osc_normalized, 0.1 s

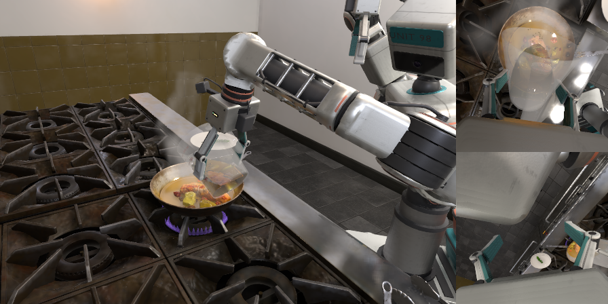R 339 54 327, 0 0 -100, 0 100 0, 144. L 639 403 114, 22 -12 -97, -53 -85 -2, 109. Camera 459 1070 465, 21 -89 -41, -97 -24 3

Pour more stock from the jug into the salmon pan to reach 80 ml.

[0.000, 0.000, 0.000, 0.000, 0.000, 0.000, -1.00, 0.005, -0.009, -0.007, 0.003, 0.027, -0.010, -0.37]
